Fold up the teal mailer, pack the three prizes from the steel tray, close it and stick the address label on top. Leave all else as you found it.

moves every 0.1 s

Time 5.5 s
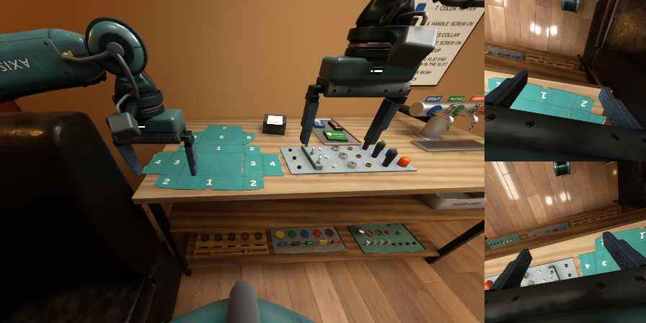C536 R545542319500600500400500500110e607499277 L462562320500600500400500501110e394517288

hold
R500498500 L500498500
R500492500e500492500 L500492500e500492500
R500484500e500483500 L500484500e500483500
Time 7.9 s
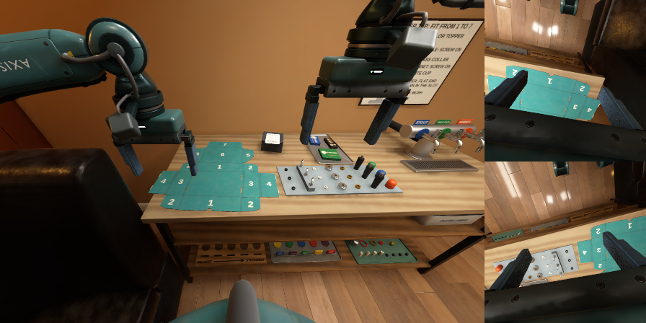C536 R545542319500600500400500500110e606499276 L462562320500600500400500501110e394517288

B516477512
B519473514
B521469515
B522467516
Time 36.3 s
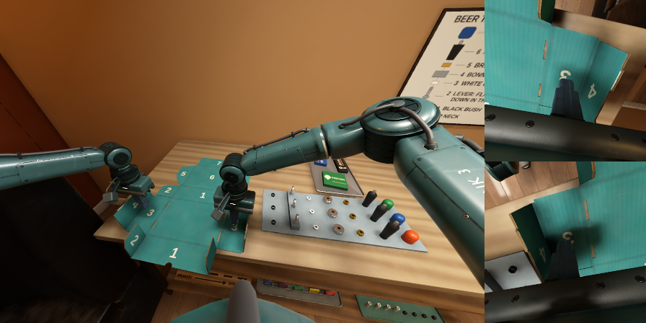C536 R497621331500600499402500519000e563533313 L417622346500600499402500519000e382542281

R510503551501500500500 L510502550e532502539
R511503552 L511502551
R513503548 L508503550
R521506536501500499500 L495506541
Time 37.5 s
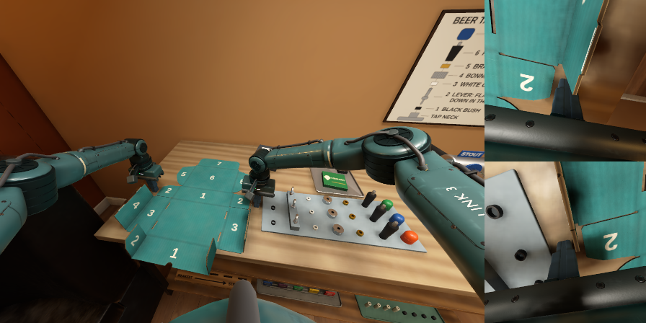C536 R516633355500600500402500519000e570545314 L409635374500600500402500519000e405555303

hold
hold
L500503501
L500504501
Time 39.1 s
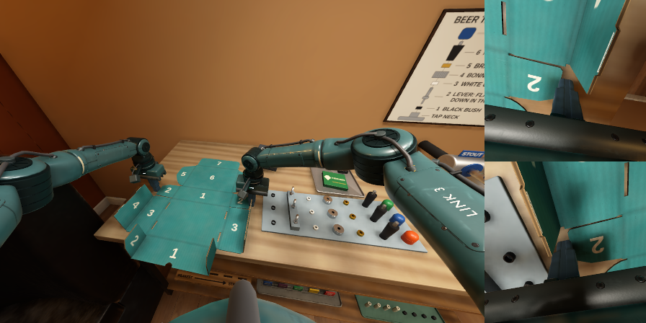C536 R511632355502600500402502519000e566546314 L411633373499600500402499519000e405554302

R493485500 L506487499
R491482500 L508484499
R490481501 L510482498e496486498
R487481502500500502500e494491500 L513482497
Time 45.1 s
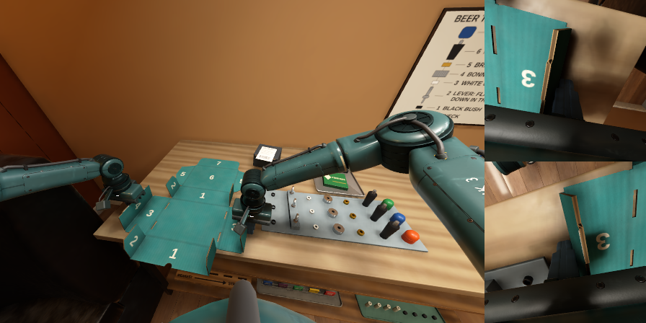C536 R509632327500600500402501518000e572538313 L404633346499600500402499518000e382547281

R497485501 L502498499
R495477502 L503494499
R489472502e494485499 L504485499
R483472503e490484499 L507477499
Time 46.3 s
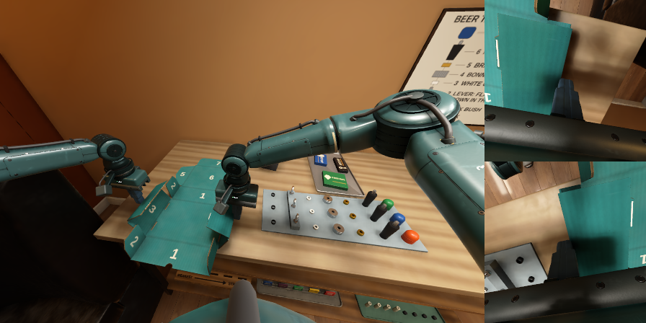C536 R499615329500600500402500518000e566530313 L415616344499600500402499518000e381540280

R502502500 L499502500
R518508497 L483508504
R535512494500500500540 L465512507500500499540
R537499492500500500540e534491492 L463499506500500500540
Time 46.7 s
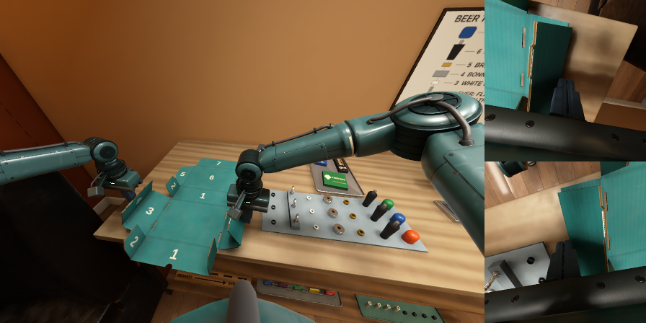C536 R509618327500600499402500518005e573531311 L405619345500600500402500518005e380541278

R529481491500500500540e529481489 L470480502500500500540
R513464491500500500540 L485464497501500500540
R497458494500498500540 L498459491500503500540
R476471502500484500540 L508471483500517499540
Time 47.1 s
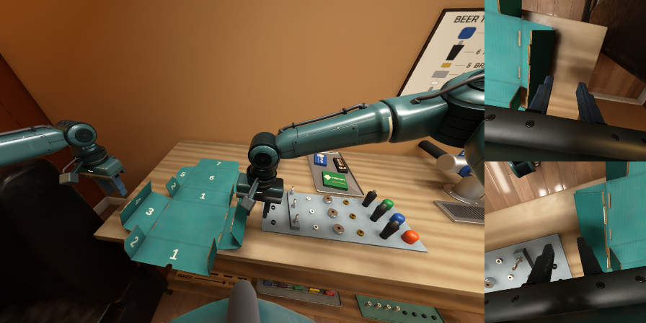C536 R512603325500600500401500514041e581522307 L400604343501600500403500523041e377539273

R460489508500468499540 L513489477500531498540e492497483
R453498512501461499540 L514498475500537498540
R453498513501460500540e456511509 L514499474501538498536
R453498512501460500540e455511506 L515498474501538498500
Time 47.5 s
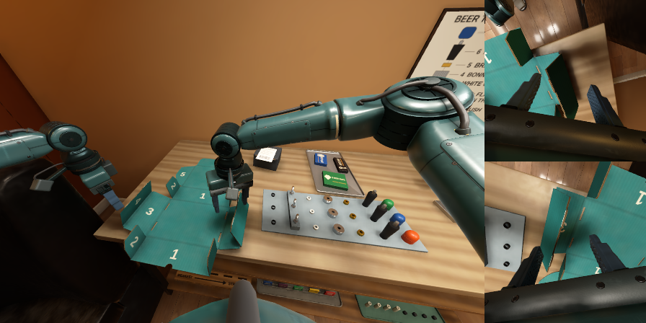C536 R492602329500600500410500457077e565526311 L406603332504600500430503571077e373539265

R453498512501460500533e455513503 L515498474501538498500
R454501513501461500500e455515500 L515500474502538497500
R455506512501461500500 L516502474503539497500
R463524510501464500500 L518512474505538498500
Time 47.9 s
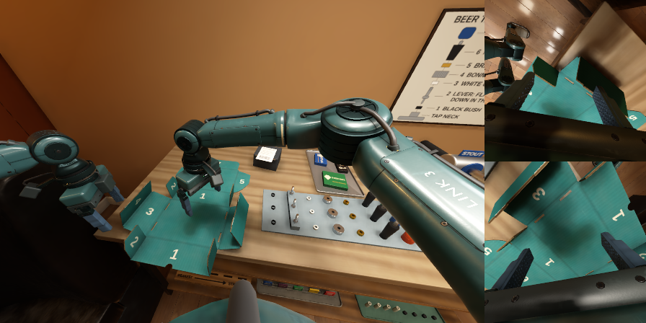C536 R472603334500600500449500414105e545533312 L413603321508600500481502598090e371541258

R472544508501469500500 L519525475506535499500
R482558506501475500500e474538495 L518536481506527499500
R490560503501481500500e481536494 L514543490505518499500e499504498
R496547502501490500500 L508544499503509500500e501504510
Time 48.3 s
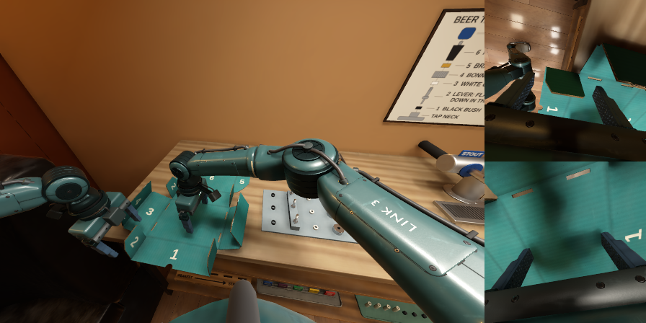C536 R464627336501600499481499402105e532549309 L420619314510599505517494598090e370544254

R499530501501496501500 L503539505
R500520501 L501524504500500500500
R501517500
R501514500
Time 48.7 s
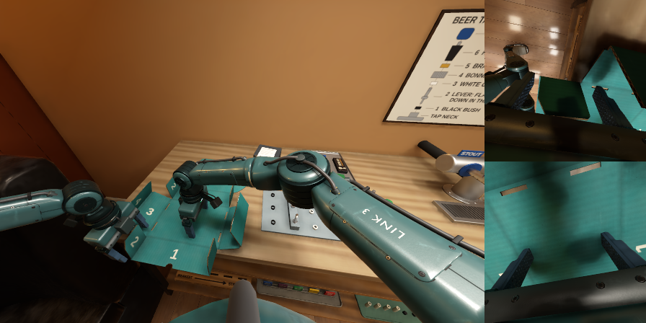C536 R464632337499600500482500402105e530555309 L421628316510599505518493598090e370546259

R501515500
hold
hold
hold
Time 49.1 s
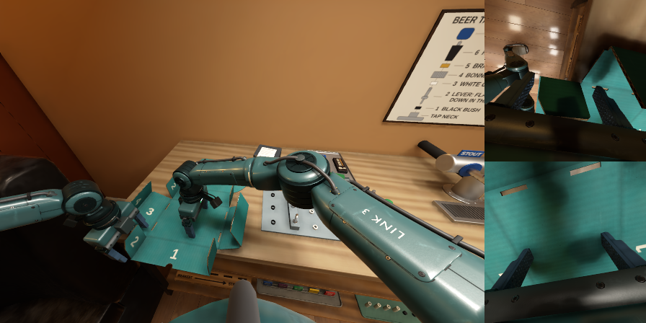C536 R464632337500600500482500402105e530555309 L421628315510599505518493598090e370546259

hold
L499501503
hold
L499501502
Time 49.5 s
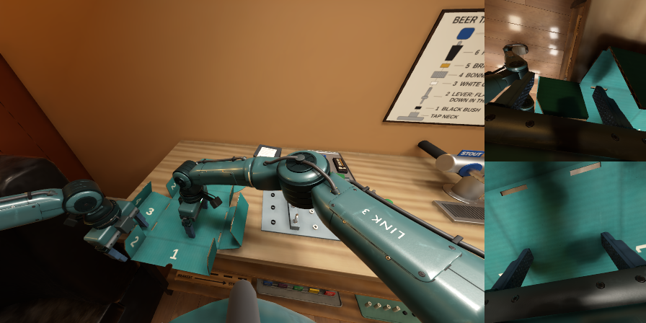C536 R464632337500600500482500402105e530555309 L421628316510599505518493598090e370546259

hold
hold
L503500503
L507499505500499500500
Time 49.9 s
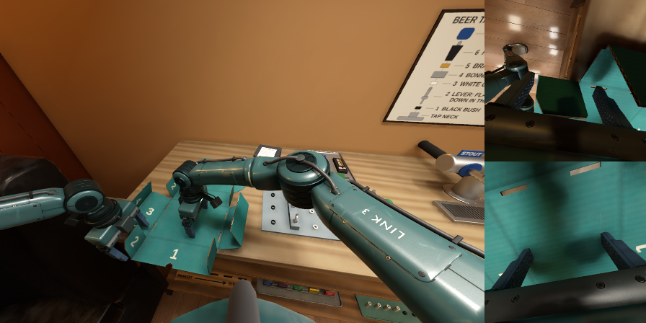C536 R464632337500600500482500402105e530555309 L422627316510599505518493598090e371546260

L506493506
L502486507
L501481511
L503479518
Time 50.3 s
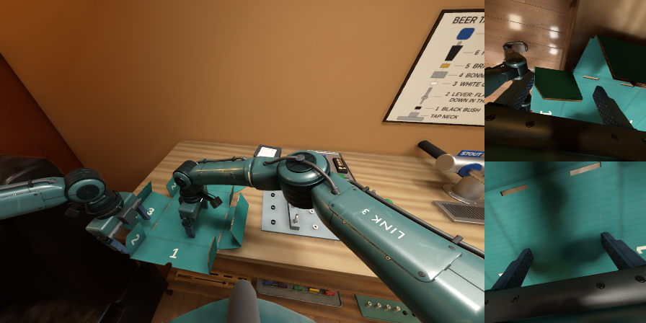C536 R464632337500600500482500402105e530555309 L423621319509599505517494598091e371545262

L504479525
L504481531
L505487534
L505493536e511492523
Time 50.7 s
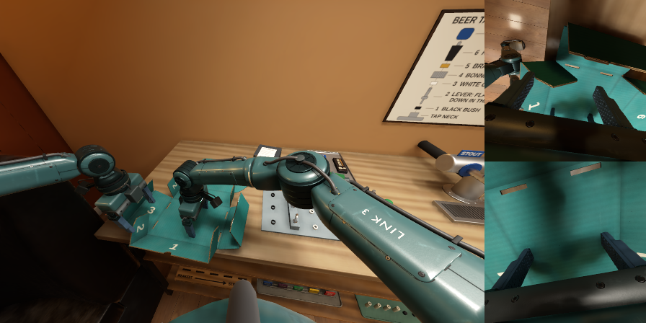C536 R464632337500600500482500402105e530555309 L425613331509599504517495598091e374542270

L505500535e512494523
L504506534e513498523
L503512529e512501520
L502514523
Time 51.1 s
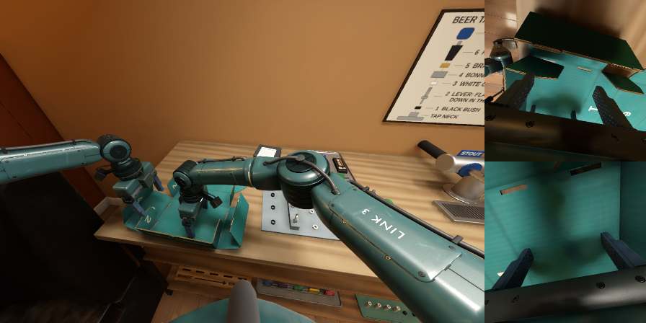C536 R464632337500600500482500402105e530555309 L427614343509599504517494598090e380540280

L501512513
L499509505
hold
hold
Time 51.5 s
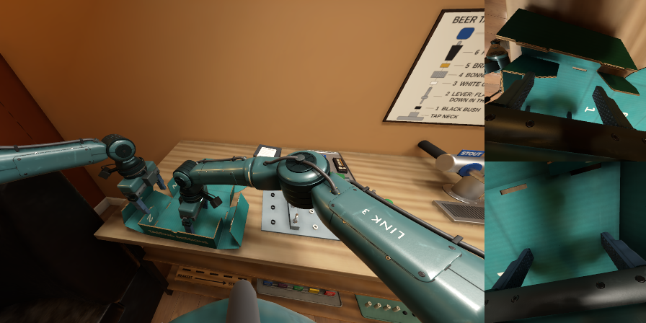C536 R464632337500600500482500402105e530555309 L428615345509599504517494598090e382540283

hold
R500497499
R500479499500500500480
R500462500e507474505
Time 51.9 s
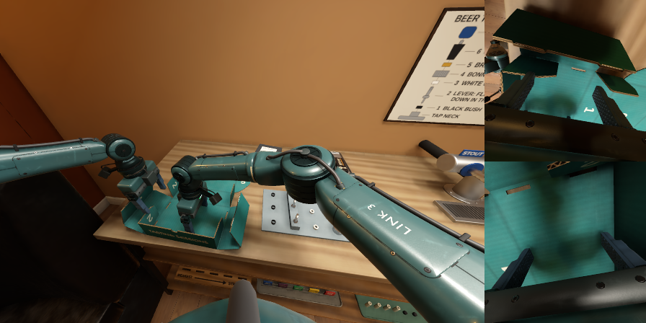C536 R464626336500600500482499402100e532552309 L428615345510599504517494598090e382540282

R500457499e505470503
R499458496 L499506499
R497462491
R492477474
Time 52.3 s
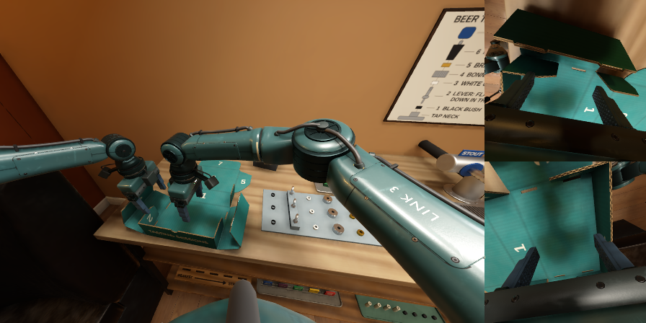C536 R463609333499600500482500402085e534540310 L428615345509599504517494598090e382540282

R488496461500501500500
R491519473e494505499
R497536494e492515499
R501541505
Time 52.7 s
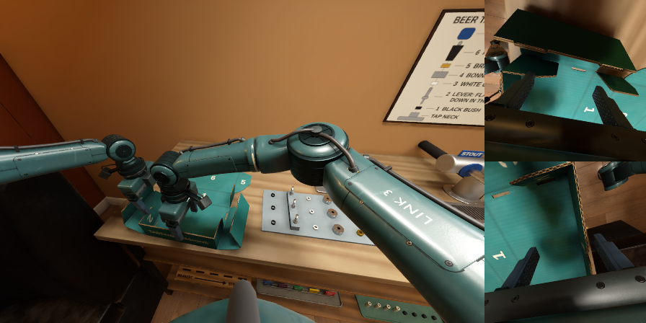C536 R461619324500600500481500402085e533542309 L428615345509599505517494598090e382540282

R502538507
R501533506
R501528505500500499500
R500521503
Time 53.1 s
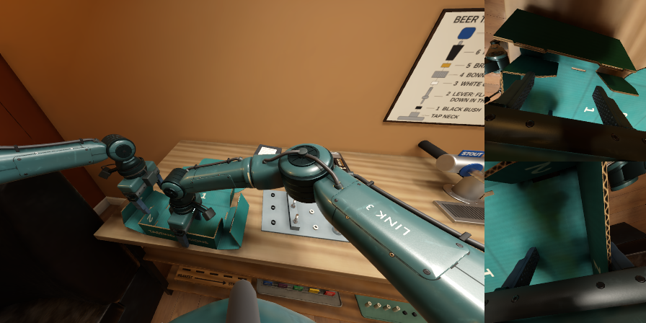C536 R461632326500600500481500402085e531551309 L428615345509599505517494598090e382540282

R500515502500500500487 L499504500
R500510502 L501491508
R500510500 L503479520499501500500
L505481535498501500500
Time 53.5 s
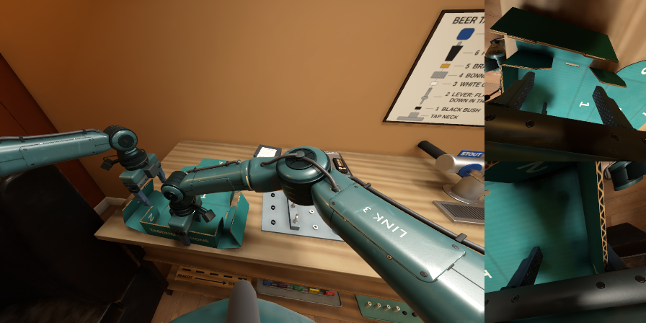C536 R461633327501600502481502402074e530552309 L429609351509600504518495598090e384539285

L508494546497501500500
L508503550496501500500e541504539
L508508547497501501500e544508537
L504521529498501501500e531514524
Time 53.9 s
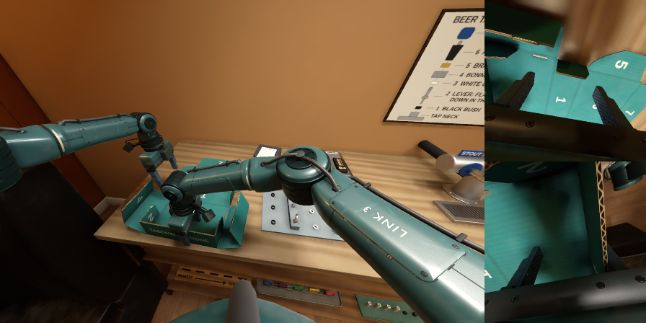C536 R461632327501600502481502402074e530552309 L432611370509600498519500598090e401541301

L501536509498501501500e515519511
L498544500498500501500e508520505
L498541498e505517503
L498526499499500500500
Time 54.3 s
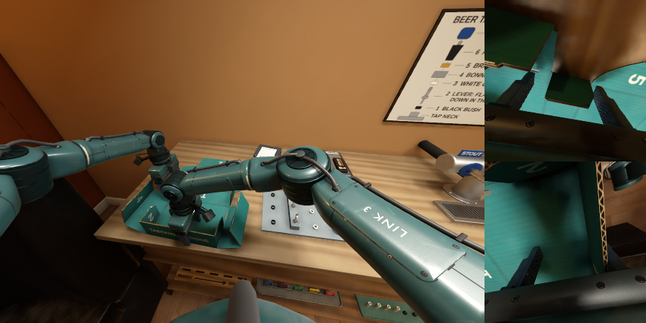C536 R461632327501600502481502402074e530552309 L432627370508600495520503598090e406549304

hold
hold
hold
hold
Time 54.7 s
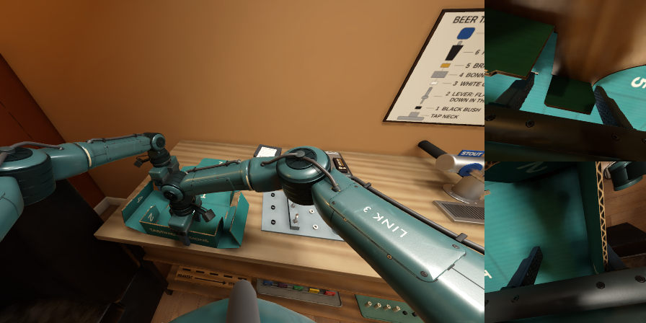C536 R461632327501600502481502402074e530552309 L432628370508600495520503598090e406550305

hold
L500502501
hold
hold
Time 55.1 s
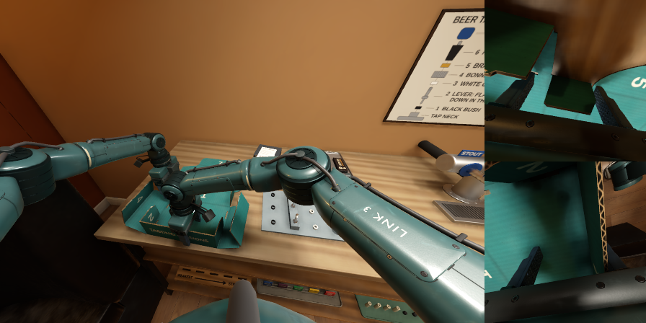C536 R461632327501600502481502402074e530552309 L432628370508600495520503598090e406550305

L498501500499500500500
L496499499498500500500
L496493498497500501500
L497487495497500501500
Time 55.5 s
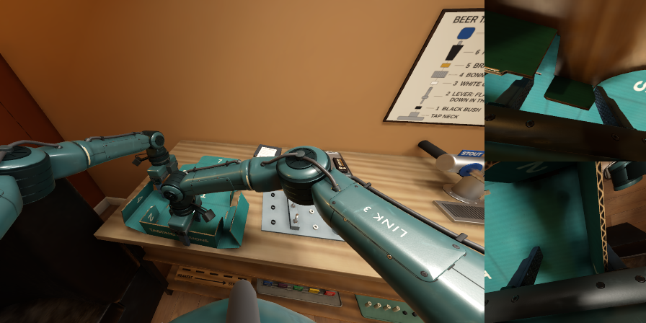C536 R461632327501600502481502402074e530552309 L431625369507599492520506598091e406549304

L498481490496500501500
L496478486494500501500
L495478480493501501500
L494481475494501501494
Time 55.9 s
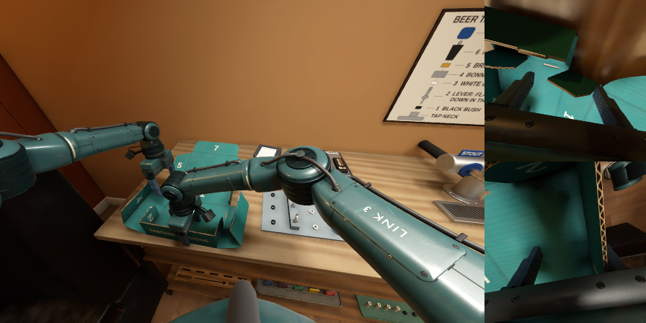C536 R461632326500600502481502402074e530552309 L429616362506599486520513597091e403544302

L494487472496500500500
L493495470497500500490e477490481
L493502472501500500500
L494507474504499499500
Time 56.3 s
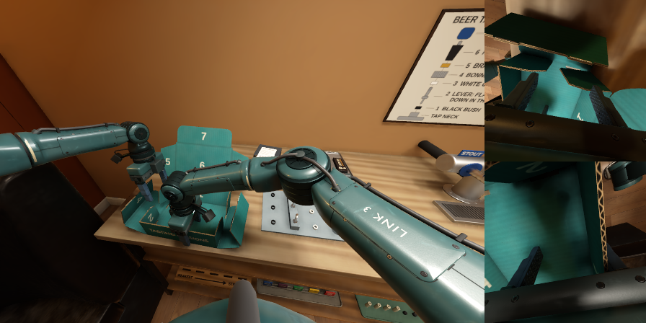C536 R461632327500600502481502402074e530552309 L427613351506599488520511597080e393540294

L494511477507499498500
L494512483509500498500
L496512490506500499500
L499512496501500499497
